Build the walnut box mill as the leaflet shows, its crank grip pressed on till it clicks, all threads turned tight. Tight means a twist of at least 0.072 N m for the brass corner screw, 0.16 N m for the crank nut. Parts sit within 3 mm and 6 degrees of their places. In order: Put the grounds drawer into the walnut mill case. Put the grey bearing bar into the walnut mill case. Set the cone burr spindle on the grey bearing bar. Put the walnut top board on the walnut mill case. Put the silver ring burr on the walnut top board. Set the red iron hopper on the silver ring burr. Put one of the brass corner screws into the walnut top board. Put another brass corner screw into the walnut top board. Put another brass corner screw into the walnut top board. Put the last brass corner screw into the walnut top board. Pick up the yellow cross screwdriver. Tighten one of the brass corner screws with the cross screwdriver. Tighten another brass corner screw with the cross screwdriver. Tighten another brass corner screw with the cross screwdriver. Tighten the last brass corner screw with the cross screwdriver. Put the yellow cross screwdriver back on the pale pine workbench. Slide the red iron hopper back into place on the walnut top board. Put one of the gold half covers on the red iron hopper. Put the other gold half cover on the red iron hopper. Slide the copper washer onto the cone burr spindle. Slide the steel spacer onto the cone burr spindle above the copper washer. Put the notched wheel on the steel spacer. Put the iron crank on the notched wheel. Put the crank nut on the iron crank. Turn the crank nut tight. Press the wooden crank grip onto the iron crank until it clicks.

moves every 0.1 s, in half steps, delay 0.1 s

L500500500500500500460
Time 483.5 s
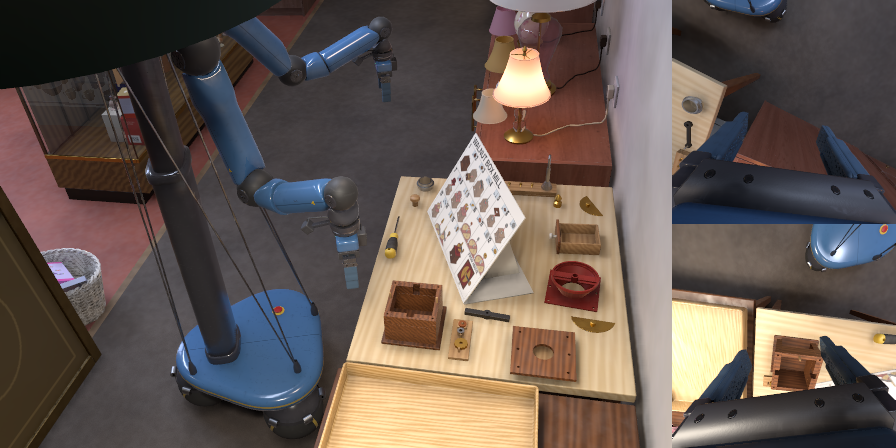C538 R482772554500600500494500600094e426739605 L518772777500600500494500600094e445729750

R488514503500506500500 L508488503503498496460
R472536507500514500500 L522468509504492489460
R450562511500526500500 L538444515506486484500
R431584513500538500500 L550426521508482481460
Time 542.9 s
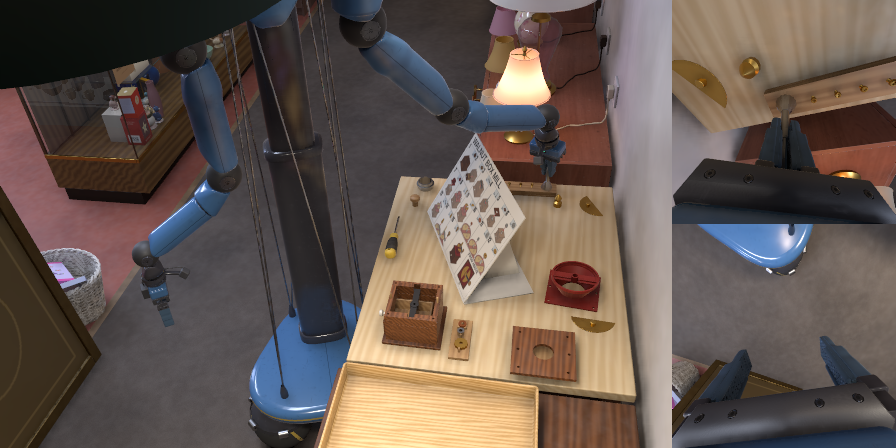C538 R339848610500600500532500405094e401744631 L639809691517597519425500566012e557724657

L513462484500504500500
L527458465502508499500
L537458437501512497500
L537462413501516497500
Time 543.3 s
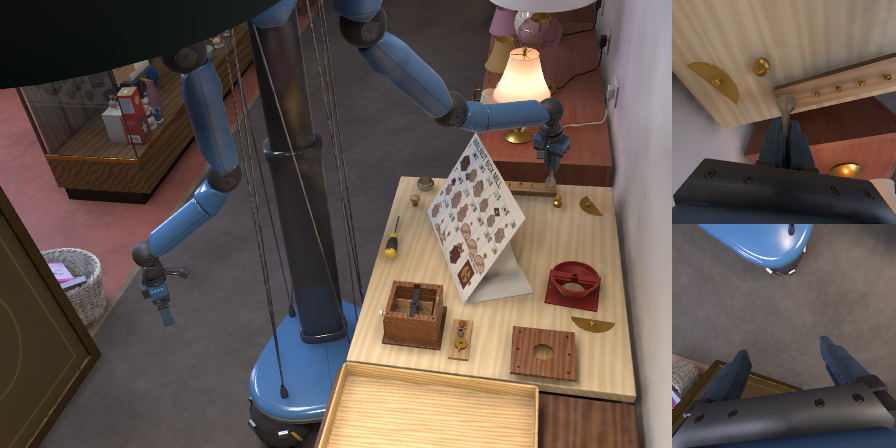C538 R339848610500600500532500405094e401744631 L643800685518597519428500569012e557725654

L533466402501518497500
L525470399499518498500
L518472397499518498500
L513474395499518498500
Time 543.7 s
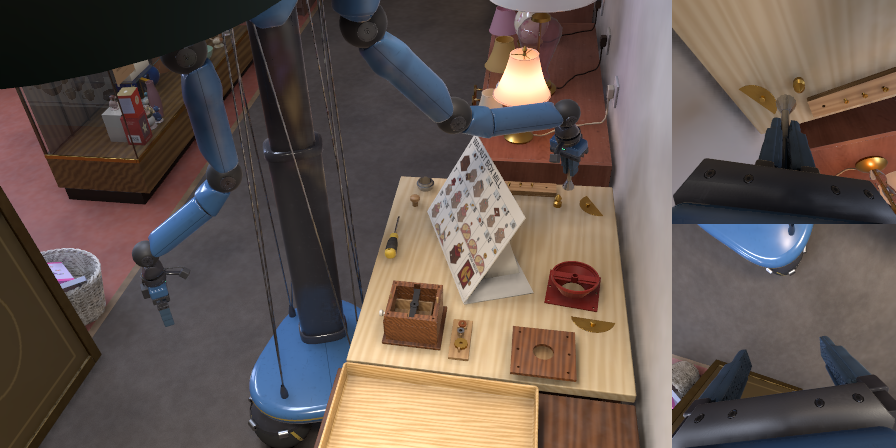C538 R339848610500600500532500405094e401744631 L649793663522596516438501578012e557726645

L506476394499518498500
L501476393499520498500
L495478394499520498500
L490478394499518498500
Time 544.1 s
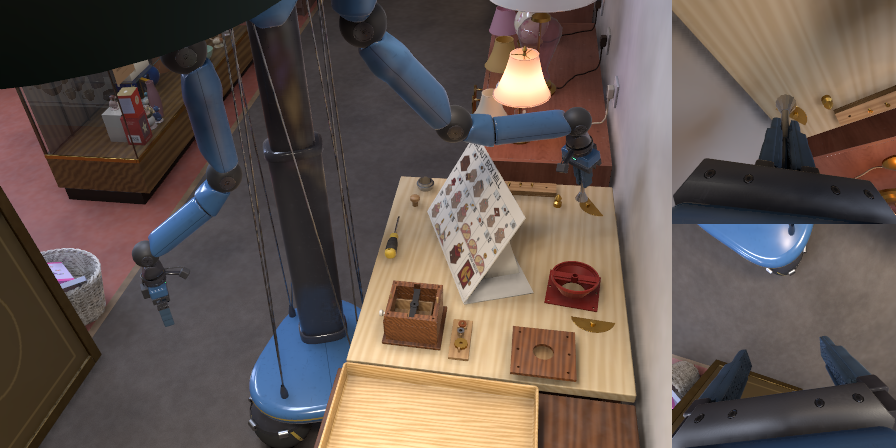C538 R339848610500600500532500405094e401744631 L650787640525596513450502587012e555727636

L484480394499518498500
L478480396499520498500
L472480397499520498500
L468480398499520498500
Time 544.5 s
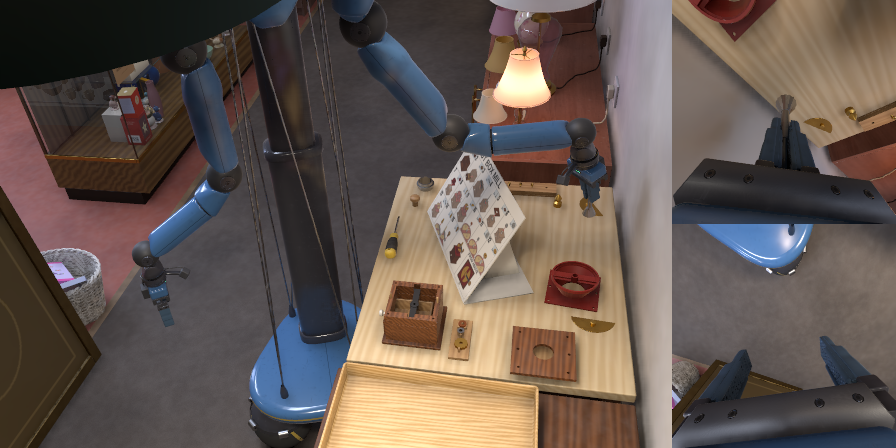C538 R339848610500600500532500405094e401744631 L646783616528596509463502593012e551729628

L463482401499520498500
L457484403499520498500
L451482403499520498500
L447482405497520499500
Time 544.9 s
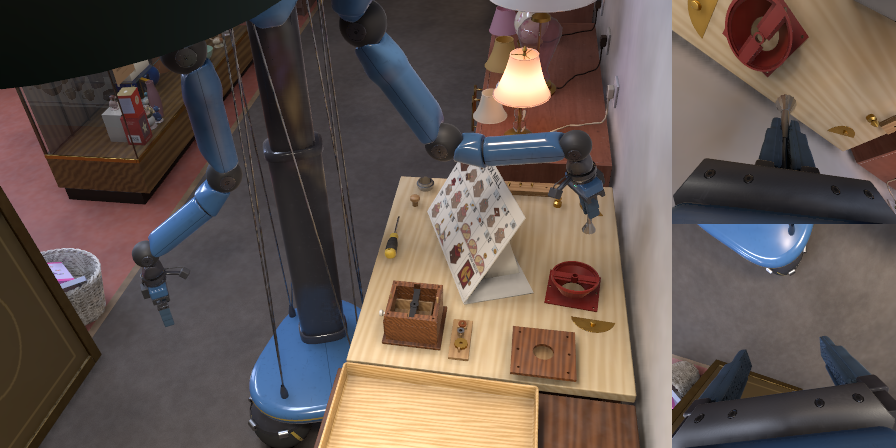C538 R339848610500600500532500405094e401744631 L638779594531595504478503597012e545731622

L443484409497520499500
L438486413500520500500
L432486416500520500500
L428486420497520499500
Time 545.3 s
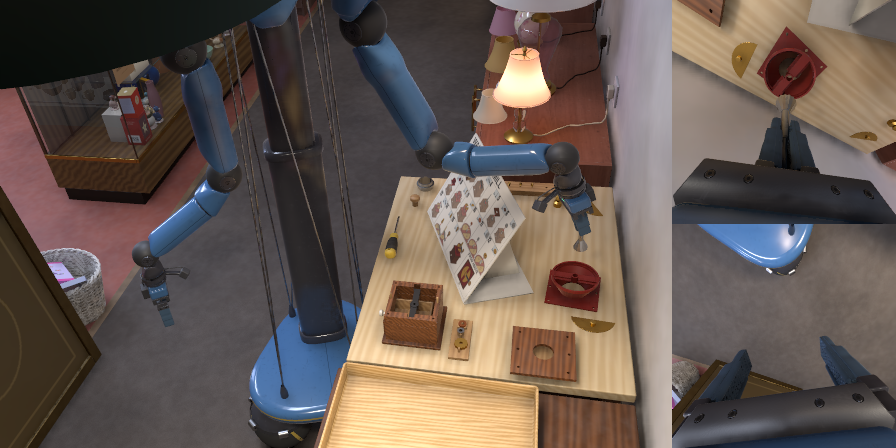C538 R339848610500600500532500405094e401744631 L625775574532595499493503600012e539733617

L425486423497520499500
L418488428498522501500
L416488433498522501500
L412490439500522500500
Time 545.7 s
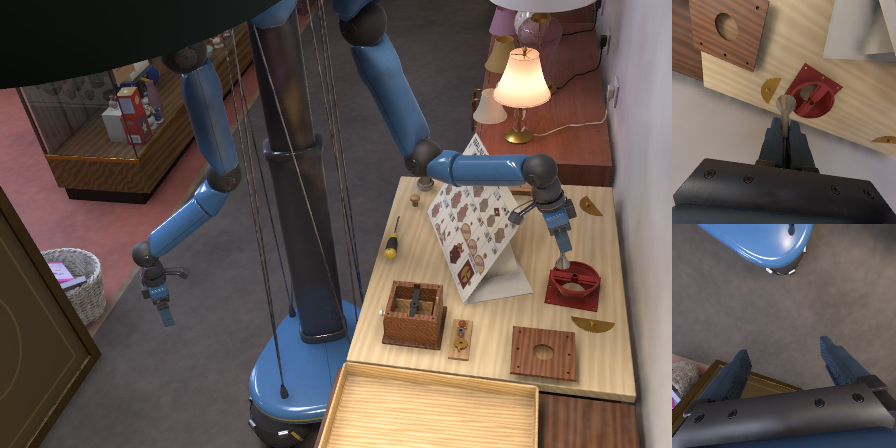C538 R339848610500600500532500405094e401744631 L607772557531595493509505599012e530736614

L407490443500522500500
L405490449498522501500
L401492455498522501500
L399494460500522500500
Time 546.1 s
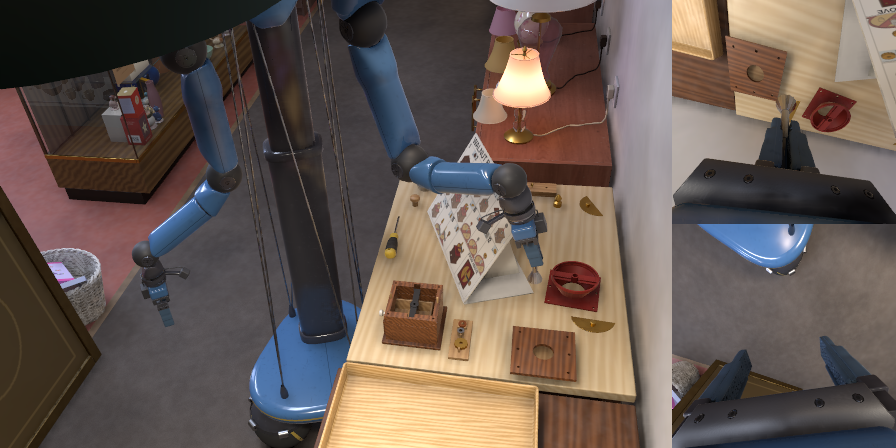C538 R339848610500600500532500405094e401744631 L587770545530595487526505596012e522738614

L396494468500522500500
L395496477498522501500
L394498486499524503500
L391500493501524502500
